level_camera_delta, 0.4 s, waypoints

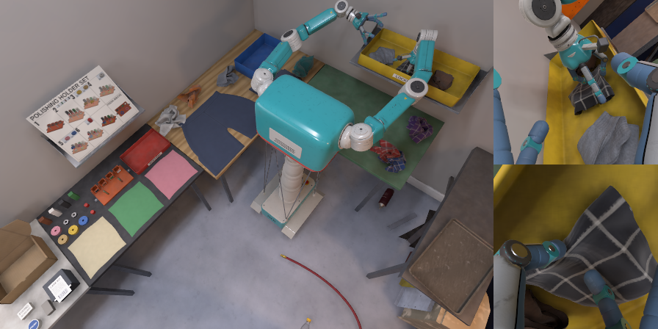R 788 1131 1112, 12 99 11, 64 -16 75, 27, tips 0 -20 123, 95 0 110, 0 20 123, -96 0 109. L 581 969 1224, 77 19 -61, -62 0 -79, 79, tips 0 46 124, 90 0 114, 0 -46 123, -95 0 110. Base. Camera 2350, -7 89 45, 100 8 0

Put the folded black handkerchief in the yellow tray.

R507445511512499492499t500500500i502500499m500500500r500500500 L500500500t500500500i504500496m500500500r498500498
